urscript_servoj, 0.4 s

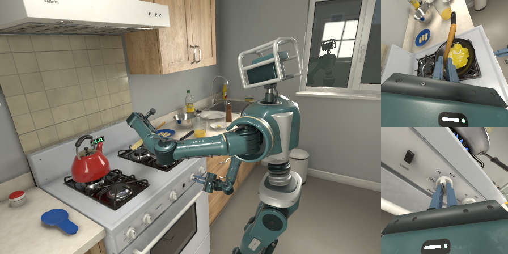R joints 38 6 -111 77 -49 -96 -117, 433 11 830, 100 -2 0, -1 -58 81, 11. L joints 84 38 -71 65 -56 66 -102, 621 123 1156, 20 -81 -55, -76 23 -60, 9. Torso joints 457. Base. Camera -197 987 1574, 52 -79 -33, -84 -53 -6
servoj([0.6661, 0.1045, -1.9395, 1.3454, -0.8525, -1.6702, -2.0339]) # right
rq_move(230) # right
servoj([1.4680, 0.6556, -1.2400, 1.1420, -0.9776, 1.1518, -1.7821]) # left
rq_move(235) # left
set_torso([0.457])
set_base([0.000, 0.000, 0.0000])

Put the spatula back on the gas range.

servoj([0.6655, 0.1035, -1.9395, 1.3434, -0.8532, -1.6712, -2.0333]) # right
rq_move(254) # right
servoj([1.4751, 0.6457, -1.2443, 1.1198, -0.9896, 1.1886, -1.8363]) # left
rq_move(255) # left
